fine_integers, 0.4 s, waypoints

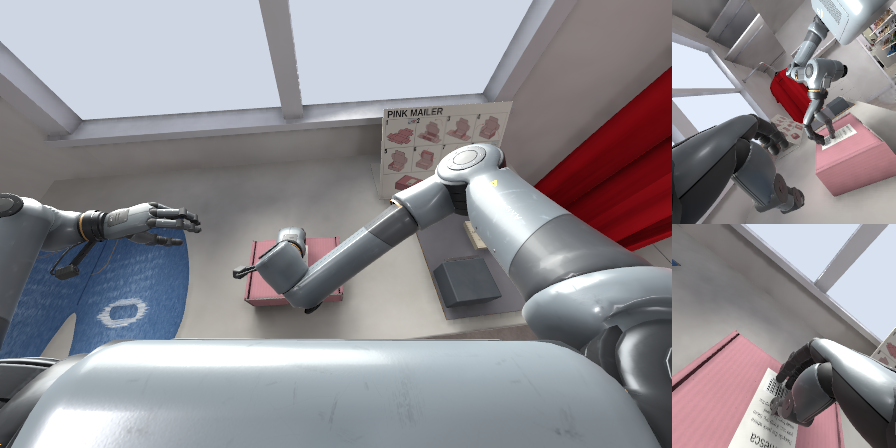R 374 124 96, 3 2 -100, 100 5 3, 21, tips 17 28 123, 25 66 125, 6 66 124, -14 65 121. L 379 365 197, 18 -54 -82, -26 78 -57, 62, tips 16 -7 124, 27 -86 125, 6 -86 124, -13 -40 67. Base. Camera 117 -1 667, 53 0 -85, 0 -100 0
37379,12443,9583,21618,22703,543,2124,1697,2791,12312,2520,6551,12452,560,6579,12437,-1423,6546,12118,37862,36456,19656,-4605,28689,-9026,6211,1636,-748,12363,2716,-8631,12490,560,-8589,12434,-1306,-3975,6654,0,0,0

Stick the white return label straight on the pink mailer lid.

37420,12393,9898,21616,22676,442,2009,1675,2854,12441,2512,6576,12487,560,6514,12483,-1378,6555,12114,37987,36520,19599,-4615,28699,-9041,6256,1646,-721,12361,2671,-8657,12488,560,-8666,12437,-1326,-3973,6665,-10,0,1
